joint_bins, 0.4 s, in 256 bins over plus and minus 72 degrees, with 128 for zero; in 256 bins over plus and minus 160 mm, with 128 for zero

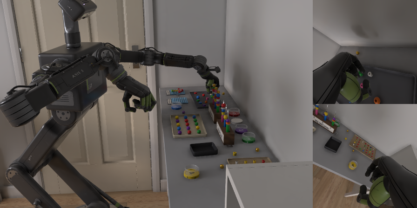R joints 82 80 -58 132 81 -81 43, 390 -285 238, 0 1 -100, 99 16 0, 13, tips 17 27 106, 18 67 107, 7 44 74, -10 40 66, -21 39 60. L joints 64 60 -66 71 42 -76 75, 557 545 48, 0 0 -100, -48 -88 0, 7, tips 17 -31 107, 18 -63 108, 6 -43 74, -10 -40 66, -21 -39 59. Torso joints 374. Base. Camera 729 -1329 660, -24 91 -34, 97 25 -4

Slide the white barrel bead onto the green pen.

128 128 128 128 128 128 128 35 128 128 128 128 128 128 128 128 128 128 128 128 128 128 128 134 114 130 103 121 115 142 18 128 128 128 128 128 128 128 128 128 128 128 128 128 128 128 128 128 128 128
